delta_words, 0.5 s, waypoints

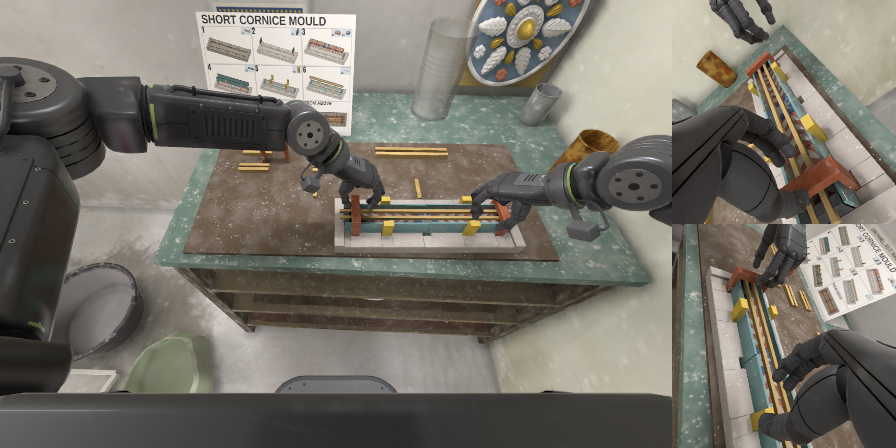R 273 408 285, 0 100 0, -71 0 71, 29, tips 12 18 105, 20 60 105, 5 60 105, -8 34 55, -18 34 49. L 48 447 350, 1 100 -1, -100 1 -6, 30, tips 13 -18 104, 20 -60 105, 5 -60 105, -8 -34 52, -18 -33 47. Base. Head 0 56. Camera 1292, 0 83 56, 100 0 0

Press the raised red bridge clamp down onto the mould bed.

R right 0 open 1t500500500i500500500m500500500r500500500l500500500 L right 14 down 17 away 1 open 1t500500500i500500500m500500500r500500503l501501503
